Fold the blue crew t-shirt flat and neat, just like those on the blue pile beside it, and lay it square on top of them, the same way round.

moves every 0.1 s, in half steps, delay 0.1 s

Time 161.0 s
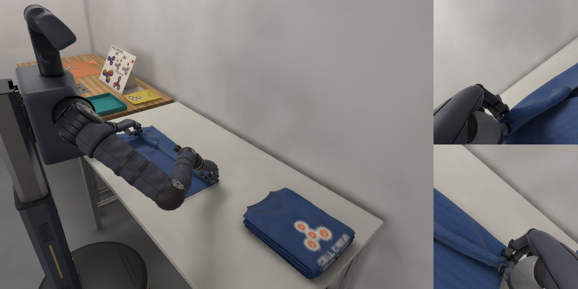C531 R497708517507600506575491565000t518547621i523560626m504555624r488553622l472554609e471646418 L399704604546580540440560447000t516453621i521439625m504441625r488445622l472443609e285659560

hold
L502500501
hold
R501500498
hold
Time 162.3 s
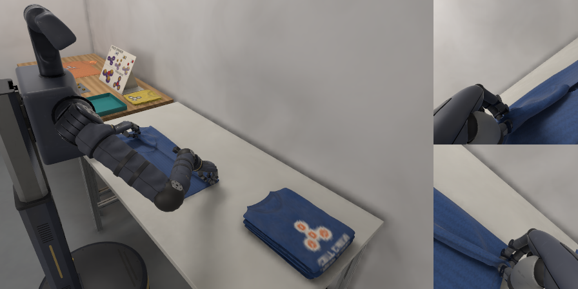C531 R497708516507600506575490565000t518547621i523560626m504555624r488553622l472554609e470646417 L397705603546579540441561448000t516453621i521439625m504441625r488445622l472443609e285659557

R498506496498498503500 L492502494500502500500e494494498
R499502497498500503500t500515493i497485494m500496498r500501500l500502500 L495500497499502502500t502485493i500515495m500506497r500499500l500499500e495494504
R497502498t498498500i497494498m500502500r500506500l500506500 L498498496498500503500t500502500i500506498m500501499r500494500l500495500
Rt497485503i498503499m500508501r500507499l500507500 L499494497498500503500t499515503i500498500m500496500r500492500l499491500
R498500499499500502500t498485503i499501499m500506501r500508500l500506500 L498494499498500503500t498516503i500499500m500497500l501494500
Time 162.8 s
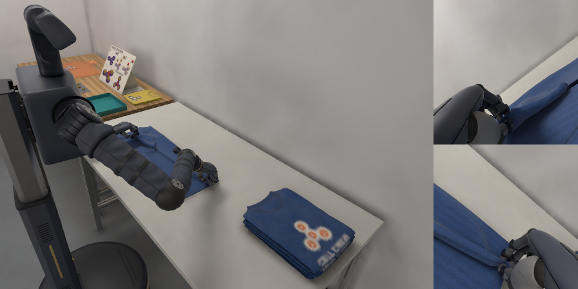C531 R496710515505600504575493566000t517546621i522560626m504556624r488554622l472557609e471645417 L396705602546579540440561448000t516454621i521439625m504441625r488444622l472442609e283658557

R498498499t498479503i500510500m500512501r500509500l500508500 L497494498t499522503i500490501m500490501r500491500l500492500
R498498499497500501500t500491502i500505501m500504501r500506500 L497494498498500503500t500508501i500496500m500496500r500496500l501497500
Rt500490500i500510500m500510500r500510500l500510500 L498494499t500510500i500490500m500491500r500490500l500490500
R498498499499500502500t500499500i500503500m500502500r500505500l500505500 L499496497496500502500t500501500i500498500m500498500r500497500l500496500
Rt500491500i500510500m500510500r500511500l500512500 L499494497496500502500t500509500i500490500m500490500r500490500l500489500
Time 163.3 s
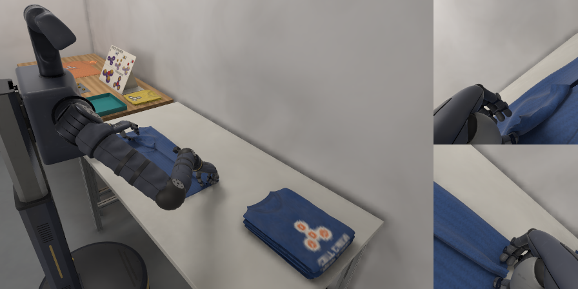C531 R496709515504600503575495566028t515525625i521567625m504568626r488567621l472568609e471645418 L395704601544581539438558447028t515475625i521432625m504432625r487432622l472431609e282656560

R499498497499500502500t500498500i500503500m500502500r500503500l500504500 L498494499498500503500t500502500i500497500m500497500r500497500l500497500
R498490499t500492500i500508500m500508500r500508500l500508500 L498496499497500505500t500508500i500492500m500492500r500492500l500492500
R498482499498500503500t500498500i500502500m500502500r500502500l500501500 L500496500494500506500t500502500i500498500m500498500r500498500l500498500
R498478499t500493500i500506500m500506500r500507500l500506500 L501496503494500506500t500506500i500494500m500494500r500494500l500494500
R498476499498500503500t500497500i500502500m500502500r500502500l501502500 L500496500494500508500t500503500i500498500m500498500r500498500l501498500
